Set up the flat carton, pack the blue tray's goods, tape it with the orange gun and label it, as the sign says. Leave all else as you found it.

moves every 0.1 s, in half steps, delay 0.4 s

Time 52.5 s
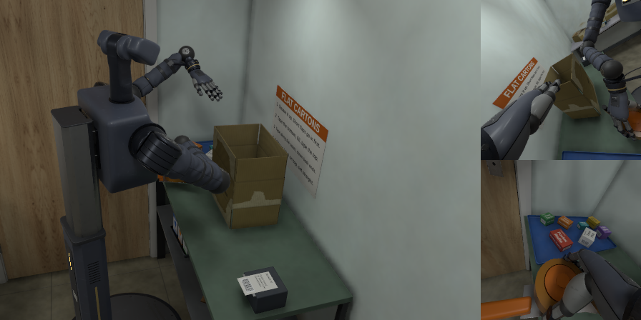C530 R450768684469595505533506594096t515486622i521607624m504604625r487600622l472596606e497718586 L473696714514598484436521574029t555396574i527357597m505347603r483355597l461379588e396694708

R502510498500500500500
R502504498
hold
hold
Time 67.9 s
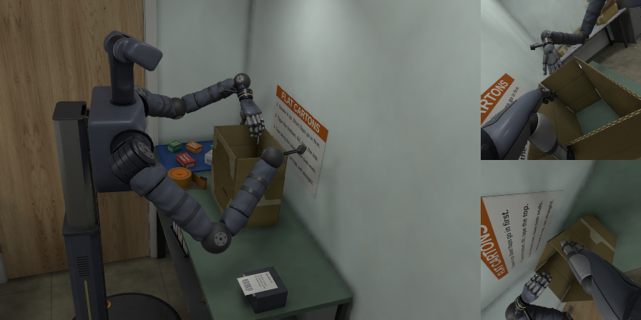C530 R541693614482486597525595519030t555604574i527644597m505654601r482644598l460623585e499720511 L524710669507598480467521592096t515523617i521385619m504385620r488383616l472388597e446702700

R489514527 L508512470
R489520529m496496505 L511516471m500502501
R489526529m495496505 L513518473
R489530527 L511522475500500500500t498499501i500494498m500496499r500492497l500493496
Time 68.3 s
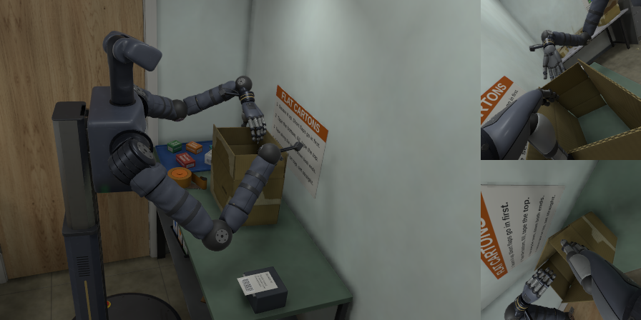C530 R539693619482487597526595518030t555604574i527644597m506655599r482645598l460623585e500720514 L526710663508597478467523591096t516526615i521389621m504387621r488389620l472392600e448703698

R490532524 L511526475502500502500t498495503i500494497
R492536524m490497503 L511530475504500501500t498493503
R492540524m488498502 L512536477507502503500t498490504m500499499
R494544524m486498502 L512544479511502506500t499489504
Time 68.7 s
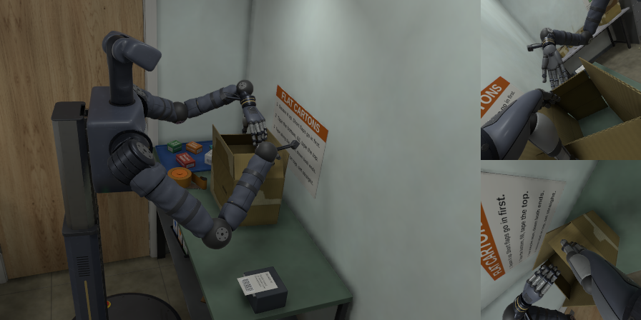C530 R537695623483488598528595516030t555604574i527644597m510655600r482645598l460623585e499720517 L528713658508597479466523591096t517522617i521394623m504391624r488395621l472397603e449705696

R492542524m484500500 L513548481513500506500t499487505
R494540522m483501499r499502498 L511554484513500506500t499485505
R496536521m483502498r497503497 L511564484512502508500t500483506m500493500
Rm483502497r496503496 L511572484512502510500t500482506
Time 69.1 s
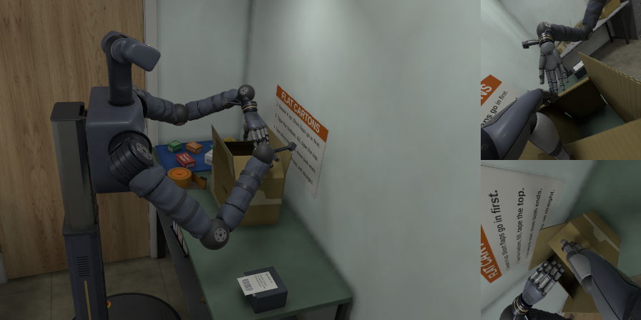C530 R537699624483489598529594515028t555604574i527644597m513651604r483644598l460623585e498722518 L529717654507599484466517593096t515525617i521388621m504387622r488387618l472390599e451706694

L511570486508502509500t501481506m500485500
R503528514m486503496r494502497 L511566486m500482500
R505526513m489504494r494502498 Lm500479499
Rm489505494 L509562486500504510500m500476499
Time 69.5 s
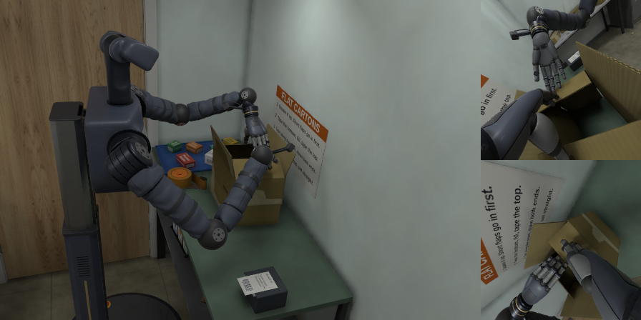C530 R536701625483490598530594514027t555604574i527643597m509649607r486643599l460623585e498722518 L530721652504600496465505593096t514525617i521388621m504398622r488387618l472390598e453706693

Rm489508490r493502498 Lm500474498
Rr492502498 Lt501482505m500472497
R506528511m491509488r491501498 Lt501482505m500471496
Rm492510487r491501498 L511562484t502482505m500470496
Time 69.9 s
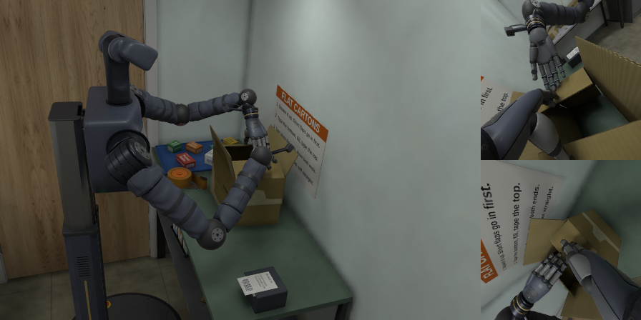C530 R535701626482490598530594515027t555604574i527643597m503648608r488645597l460623585e497723518 L530723652505600500464502593096t514524617i521388621m504401621r488387618l472390598e454706692

Rr490502497 Lm500470495
Rm493509487r490500499 Lm500470494
Rm493509487 Lt502483504
Rm493509487 Lm500470492
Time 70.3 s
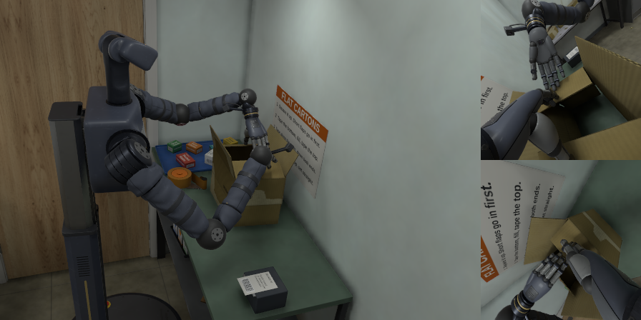C530 R535701626482489598530594516027t555604574i527643597m502649607r486646597l460623585e497723518 L530722653504600500464501593096t514522618i521388621m504399622r488387618l472390598e454706692

R518510500500500502500m493509486 L516510501500500502500t503482505i500502502m501470494r500502501l500503502
Rm493509485r494502497 Lt503481505i500503502r500503502
Rm496509485r496502497 Lt506487504m499478494
Rm501508486r501501498 Lt504490503m499512504
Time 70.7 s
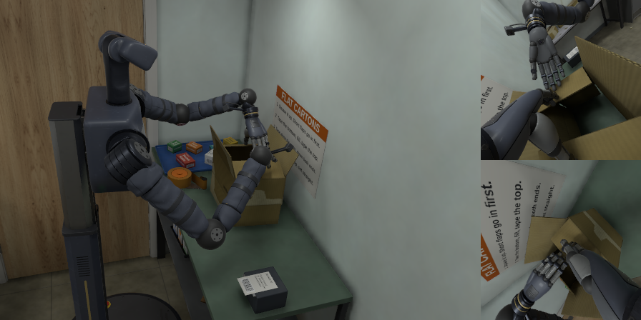C530 R535701626482488598530594517028t555604574i527643597m503650606r481644598l460623585e497723518 L530722653504600500464501593096t514521619i521388621m504398622r488387618l472390598e454705692

R496506501m498508487r502501499 L496500499t503492503m499518507
Rm500505490r506500501 Lt502494502m499518506
Rm501505490r506499502 Lt501497501m500510502
Rm502504494r505499502 Lt501500500
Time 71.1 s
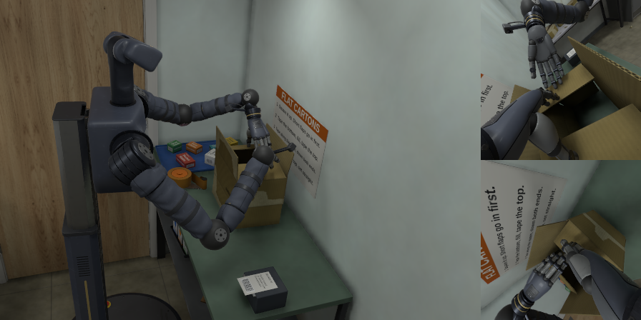C530 R537701626483489598531594516029t555604574i527643597m495652603r475645596l460623585e498723518 L532723653503600501464500593096t515511622i521391622m505369617r488390620l472393600e455705693

Rm508504496 Lt500502500m500502500
Rm505504497 Lt499502500
Rm509504497
R504508499m506503498 L502506502t499502499
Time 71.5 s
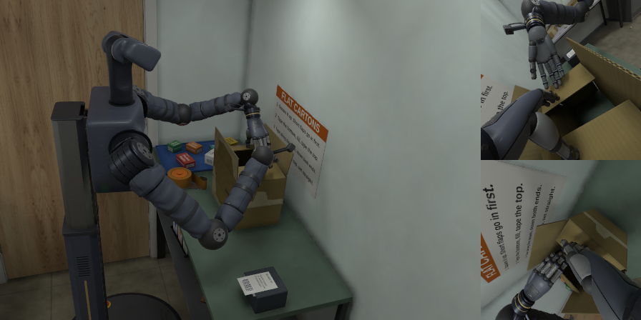C530 R536701626482488598530594517031t555604574i527643597m495656595r480646596l460623585e497723518 L531723653504600501464500593096t517509623i521391623m504389624r488390620l472393600e454705693

Rm507502498 Lt500503499
R504510499500500502500m505502498 L506510499494500501500t499507497i500497498m500497498r500497498l500497498
R502518500501498504500m503502498 L513518493484502501500t499508497
R502524500503498506500m501502499 L517526491484504503500t499507497
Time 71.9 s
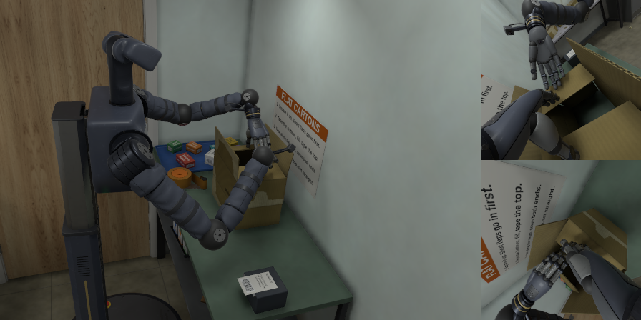C530 R536701626482488598530594517031t555604574i527643597m501656596r482645597l460623585e497723518 L532723653504600501464500593096t516511623i521391623m504391624r488390620l472393600e454705693

R502528502503498506500m500501499 L511534494499502504500t499505498m500499500
R503528504502498508500 L506538497507500505500
R501526506m496504496 L502542502507500505500t499499500
Rm493505495 L503538506503500504500t499497501
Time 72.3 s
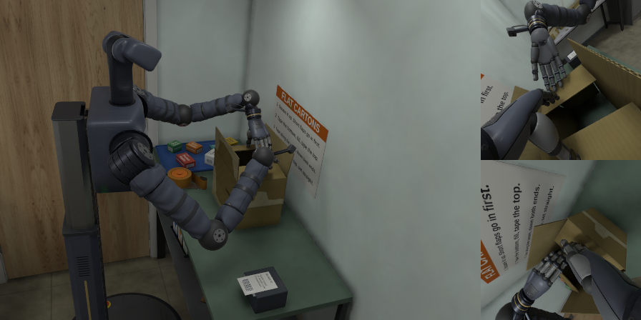C530 R536702626482488598529594517031t555604574i527643597m509655598r482645597l460623585e497723518 L533724652503600496464505593096t516517621i521389621m504389622r488388619l472391599e455706691

Rm492505495r496504496 L502534510t500495502
R502520510m490505494r496504495 Lt500494502
Rm489506493r495504495 L503532507m500500501
Rm488506493r494507491 Lt500490504i500502501m500501501
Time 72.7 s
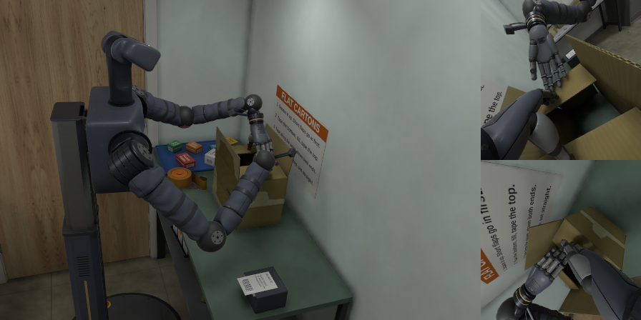C530 R537703625482486597527594519028t555604574i527643597m514651603r485642601l460623585e496724518 L534727650500600500465500594096t515524617i521388621m504387622r488387618l472390599e457706689

R497514505498496500500m488506493r495505493 L503532506t500487505i500504502m500503501
R487500498491490487500m487506493r495505492 Lt500484505i500505502m499504501
R480486494486488478500m488505493r494504493 Lt500485505m499504501
R480474490484488472500m489503495r497502496
